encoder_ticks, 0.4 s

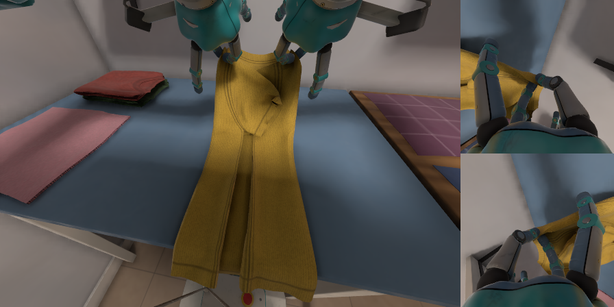R joints 82 33 -81 116 34 -93 -17, 488 -57 956, 74 0 -67, -32 87 -37, 0, tips 0 -3 123, 76 0 121, 0 10 121, -76 0 122. L joints 63 31 -64 121 -158 101 145, 478 77 956, 75 -2 -67, 35 86 37, 0, tips 0 5 124, 76 0 122, 0 -9 122, -76 0 122. Torso joints 437. Base. Head 9 46. Camera 157 12 1030, 69 10 -72, 15 -99 0
2979,2418,1122,3374,2436,991,1856,0,0,-3,123,76,0,121,0,10,121,-76,0,122,2770,2405,1317,3429,256,3202,3697,0,0,5,124,76,0,122,0,-9,122,-76,0,122,437,0,0,2048,2146,2570

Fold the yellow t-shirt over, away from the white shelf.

2980,2418,1122,3381,2435,983,1860,0,0,21,104,76,0,121,0,-20,98,-76,0,122,2770,2405,1316,3436,254,3209,3700,0,0,-20,105,75,0,122,0,23,96,-76,0,122,437,-18,0,2048,2147,2570
